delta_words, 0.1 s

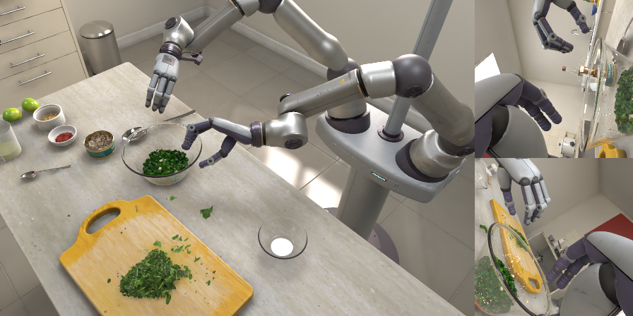R -227 687 879, -35 78 -52, 14 -50 -85, 44, tips 16 21 137, 25 82 138, 5 82 138, -15 83 134. L -107 693 688, -75 51 -43, 66 51 -56, 44, tips 17 -21 137, 25 -82 138, 5 -82 138, -15 -83 134. Camera 831, 0 72 70, 100 0 0

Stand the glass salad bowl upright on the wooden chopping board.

R down 4 near 3 tipaway 0 close 4t500503500i500496500m500498500r500496500 L left 2 down 4 away 1 tipaway 0 close 3t500497500i500503500m500502500r500503500
